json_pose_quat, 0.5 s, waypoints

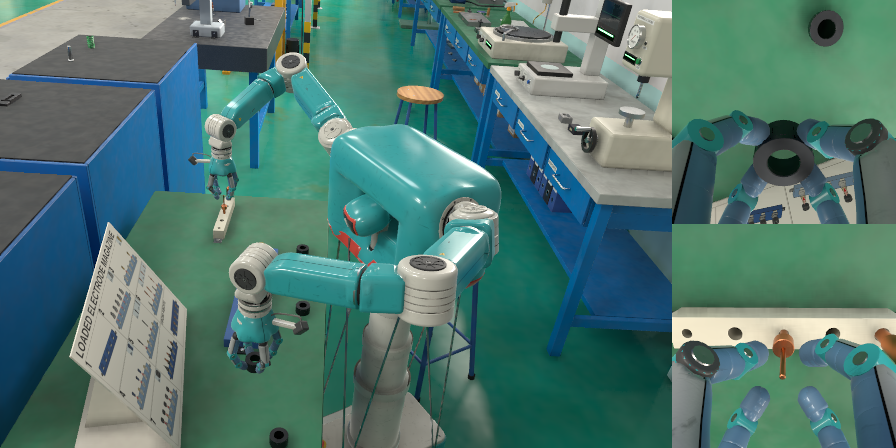R 299 -516 98, 0 1 -100, -97 -26 0, 32, tips 0 -23 123, 22 0 123, 0 23 123, -23 0 123. L 512 239 155, 0 -1 -100, 0 100 -1, 29, tips 0 21 123, 21 0 122, 0 -22 123, -21 0 123. Base. Camera 820 982 936, -46 -73 -51, -87 50 7
{"right": {"position": [0.299, -0.516, 0.098], "rotation": [0.006, -0.793, 0.609, 0.005], "gripper": 0.032, "thumb": [0.000, -0.023, 0.123], "index": [0.022, 0.000, 0.123], "middle": [0.000, 0.023, 0.123], "ring": [-0.023, 0.000, 0.123]}, "left": {"position": [0.512, 0.239, 0.155], "rotation": [0.000, -0.002, 1.000, -0.004], "gripper": 0.029, "thumb": [0.000, 0.021, 0.123], "index": [0.021, 0.000, 0.122], "middle": [0.000, -0.022, 0.123], "ring": [-0.021, 0.000, 0.123]}, "base": [0.000, 0.000, 0.000]}

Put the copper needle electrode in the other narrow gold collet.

{"right": {"position": [0.299, -0.517, 0.057], "rotation": [0.006, -0.793, 0.610, 0.004]}, "left": {"position": [0.513, 0.239, 0.155], "gripper": 0.014, "thumb": [-0.001, 0.001, 0.113], "index": [-0.001, 0.000, 0.110], "middle": [-0.006, 0.004, 0.109], "ring": [0.008, -0.001, 0.106]}}
